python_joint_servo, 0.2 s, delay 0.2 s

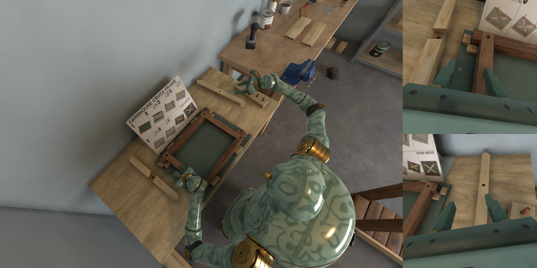R joints 24 70 -6 90 -103 55 -40, 578 -495 1001, 77 28 -57, 34 -94 1, 60. L joints 41 27 -45 119 37 -105 -96, 555 146 929, 78 0 -63, 0 -100 0, 58. Torso joints 302. Base. Camera 247 231 1912, 31 -32 -89, -79 -62 -5
right.servo_j([0.414, 1.230, -0.111, 1.564, -1.799, 0.952, -0.694])
right.gripper.move(0.060)
left.servo_j([0.709, 0.478, -0.791, 2.083, 0.650, -1.828, -1.680])
left.gripper.move(0.058)
torso.move(0.302)
base.move(0.000, 0.000, 0.000)

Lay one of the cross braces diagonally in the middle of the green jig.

right.servo_j([0.412, 1.230, -0.111, 1.564, -1.800, 0.952, -0.693])
left.servo_j([0.724, 0.678, -0.712, 1.952, 0.671, -1.478, -1.870])
